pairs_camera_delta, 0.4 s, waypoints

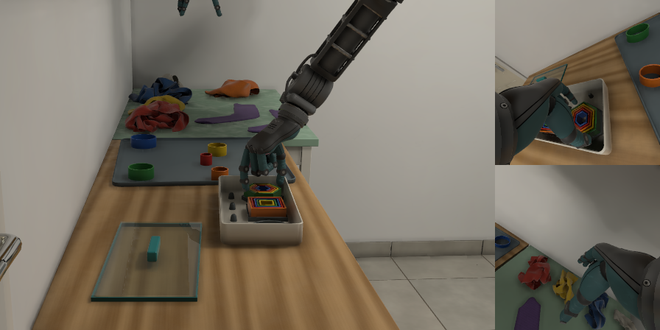R -149 -484 2046, -3 96 27, -99 0 -11, 96, tips 15 -12 123, 21 106 124, 4 106 125, -13 107 122. L 33 36 1351, -1 96 28, 84 -14 53, 47, tips 15 -4 124, 16 -89 126, 6 -44 64, -11 -43 57. Base. Camera 447, 2 -96 -27

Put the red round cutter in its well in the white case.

R: position x=+0 y=+0 z=+0 | L: position x=-27 y=-50 z=+42 rotation rx=+0.1 ry=+0.0 rz=+0.0 grip=+1 thumb thumb_x=+0 thumb_y=+0 thumb_z=+0 index index_x=-1 index_y=+0 index_z=+0 middle middle_x=+0 middle_y=+1 middle_z=+9 ring ring_x=+1 ring_y=+2 ring_z=+7
